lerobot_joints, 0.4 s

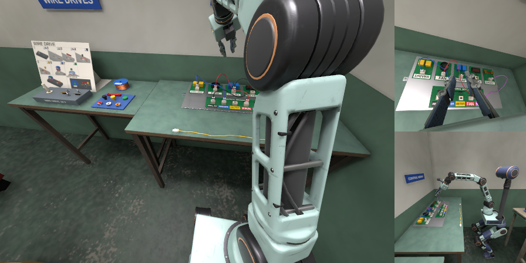R joints -24 23 -8 63 -23 59 0, 702 114 1104, 66 -19 -72, 23 -87 44, 28. Torso joints 150. Base. Camera -1 148 1287, 68 11 -73, 16 -99 0
{"j1.pos": -24.0, "j2.pos": 22.6, "j3.pos": -7.6, "j4.pos": 63.1, "j5.pos": -23.5, "j6.pos": 58.8, "j7.pos": 0.1, "grip.pos": 20, "t1.pos": 150.4, "forward.pos": 0.0, "left.pos": 0.0, "turn_left.pos": 0.0}

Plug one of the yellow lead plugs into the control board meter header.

{"j1.pos": -28.2, "j2.pos": 13.8, "j3.pos": -8.6, "j4.pos": 78.1, "j5.pos": -37.6, "j6.pos": 67.5, "j7.pos": -15.3, "grip.pos": 20, "t1.pos": 150.3, "forward.pos": 0.0, "left.pos": 0.0, "turn_left.pos": 0.0}
